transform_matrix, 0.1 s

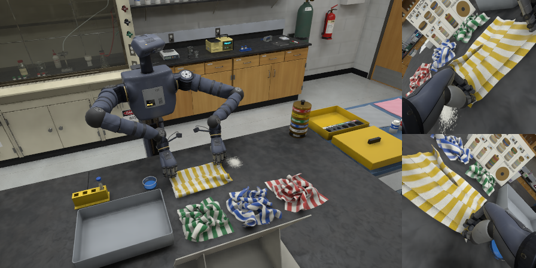R 518 -45 16, 0 1 -100, 100 4 0, 3, tips 15 32 125, 22 51 126, 4 50 126, -12 47 122, -28 50 109. L 528 196 16, 0 0 -100, -96 27 0, 2, tips 15 -34 126, 22 -51 126, 4 -51 126, -13 -47 122, -28 -49 109. Base. Camera 1546 -295 899, -79 32 -52, 41 91 -5
right matrix: -0.043 0.999 0.002 0.518 0.999 0.043 0.005 -0.045 0.005 0.002 -1.000 0.016; gripper: 0.003; thumb: 0.015 0.032 0.125; index: 0.022 0.051 0.126; middle: 0.004 0.050 0.126; ring: -0.012 0.047 0.122; little: -0.028 0.050 0.109
left matrix: -0.272 -0.962 0.002 0.528 -0.962 0.272 -0.001 0.196 0.001 -0.002 -1.000 0.016; gripper: 0.002; thumb: 0.015 -0.034 0.126; index: 0.022 -0.051 0.126; middle: 0.004 -0.051 0.126; ring: -0.013 -0.047 0.122; little: -0.028 -0.049 0.109
base: 0.000 0.000 0.000

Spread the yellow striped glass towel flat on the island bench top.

right matrix: -0.043 0.999 -0.003 0.517 0.999 0.043 0.003 -0.045 0.003 -0.003 -1.000 0.012; gripper: 0.000; thumb: 0.017 0.055 0.118; index: 0.021 0.041 0.122; middle: 0.004 0.048 0.123
left matrix: -0.272 -0.962 -0.004 0.527 -0.962 0.272 0.001 0.197 0.000 0.004 -1.000 0.012; gripper: 0.000; thumb: 0.017 -0.062 0.116; index: 0.020 -0.039 0.121; middle: 0.005 -0.045 0.122
